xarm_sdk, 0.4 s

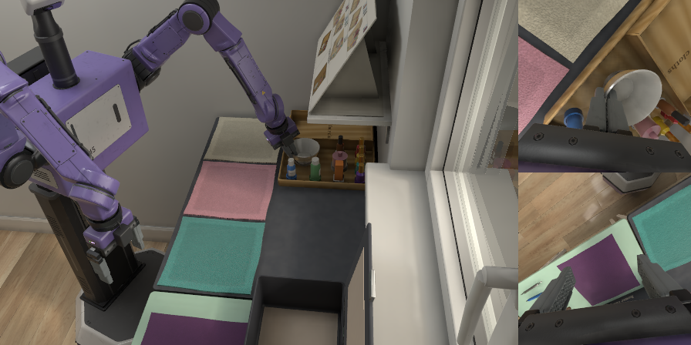R 427 -285 999, 0 0 -100, 0 100 0, 94. L 490 398 816, 19 27 -94, 56 76 33, 6. Base. Camera 1075 -710 1829, -41 63 -66, 87 49 -7
right.set_servo_cartesian([427.0, -284.5, 999.1, -180.0, 0.0, 180.0])
right.set_gripper_position(850)
left.set_servo_cartesian([489.7, 397.8, 816.3, 160.8, -0.3, 144.0])
left.set_gripper_position(56)
base.move(0.0, 0.0, 0.0)

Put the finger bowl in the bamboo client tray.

right.set_servo_cartesian([426.8, -284.7, 999.2, -180.0, 0.0, 180.0])
left.set_servo_cartesian([489.6, 398.1, 812.2, 160.7, -0.2, 144.0])
left.set_gripper_position(45)
base.move(-0.1, 0.0, 0.0)
